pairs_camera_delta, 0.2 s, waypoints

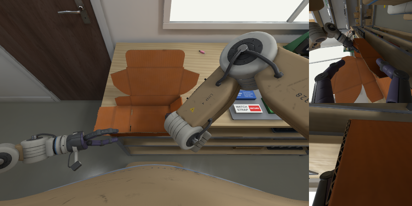R 103 52 612, -5 -18 98, -100 1 -4, 36, tips 0 -25 145, 0 27 145. L -149 122 496, 94 -10 33, -23 52 82, 79, tips 0 48 146, 0 -47 147. Base. Head 0 58. Camera 1399, 0 -52 -85

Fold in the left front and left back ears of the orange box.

R: position x=+1 y=+3 z=+3 rotation rx=-0.3 ry=+0.6 rz=-0.2 grip=-15 thumb thumb_x=+0 thumb_y=+17 thumb_z=-6 index index_x=+0 index_y=-27 index_z=-8 | L: position x=-3 y=+11 z=+14 rotation rx=+0.5 ry=+1.4 rz=-1.7 grip=+1 thumb thumb_x=+0 thumb_y=+0 thumb_z=+0 index index_x=+0 index_y=+0 index_z=+0 | base forward=+0 left=+0 turn_left=+0.0
